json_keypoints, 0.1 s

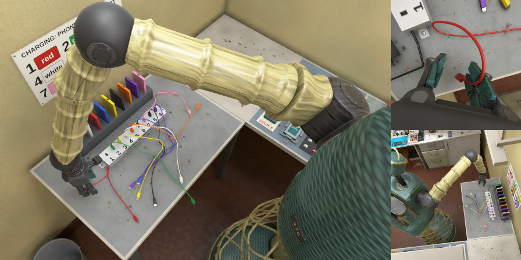R 731 -358 66, -7 0 -100, -8 100 0, 52. Camera 506 108 1117, -17 -51 -84, -98 20 7
{"arm": {"points": [738.8, -357.4, 186.2, 733.8, -393.8, 66.4, 727.7, -322.2, 66.5]}}

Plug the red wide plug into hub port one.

{"arm": {"points": [738.9, -356.5, 185.5, 734.0, -393.0, 65.8, 727.9, -321.4, 65.7]}}
